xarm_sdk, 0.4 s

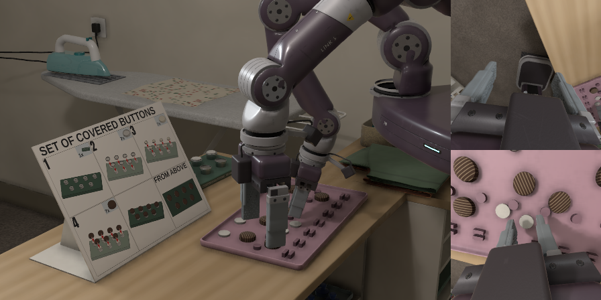R 258 -281 829, 24 -11 -96, -43 -90 -1, 34. L 535 191 1039, 0 0 -100, 0 -100 0, 94. Base. Camera 910 1104 1503, -31 -89 -33, -95 33 0
right.set_servo_cartesian([258.3, -280.7, 828.7, -179.6, -15.4, -25.3])
right.set_gripper_position(310)
left.set_servo_cartesian([535.2, 191.1, 1039.4, -180.0, 0.1, 0.0])
left.set_gripper_position(850)
base.move(0.0, 0.0, 0.0)

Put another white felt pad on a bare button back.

right.set_servo_cartesian([259.4, -281.6, 824.0, -179.6, -15.4, -25.3])
left.set_servo_cartesian([535.1, 190.9, 1039.5, -180.0, 0.1, 0.0])
